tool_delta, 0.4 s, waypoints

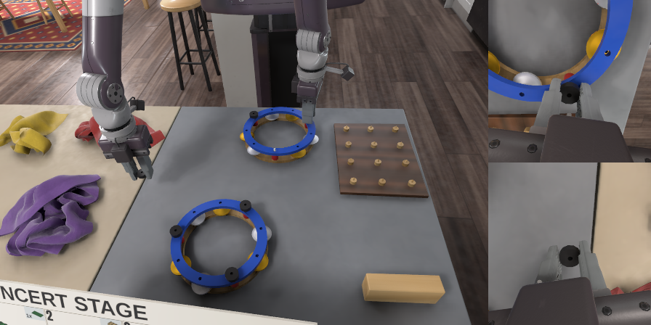R -296 511 494, 0 100 0, -100 0 -1, 25. L 125 542 698, 0 100 0, 34 0 94, 23. Base. Camera 592, -7 71 70, 99 10 0

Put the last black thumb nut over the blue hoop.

R480419478500500468488 L500500500500500500490 B500500500
